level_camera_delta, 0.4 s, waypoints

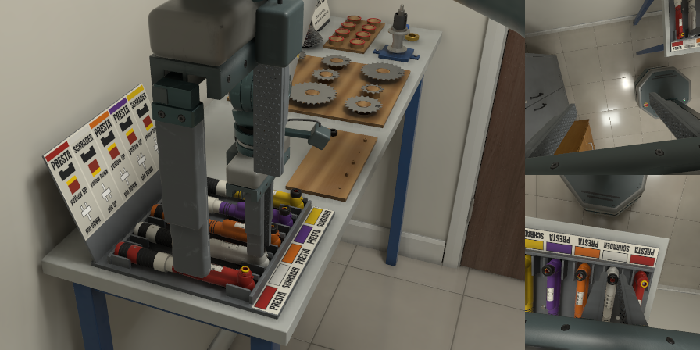R -1 632 823, 0 100 0, -37 0 -93, 19. L -19 290 426, 0 100 0, 38 0 92, 128. Base. Camera 1542, 0 53 85, 100 -1 0

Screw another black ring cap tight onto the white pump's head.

R500501500500551501515 L500500500500500500500 B500500500
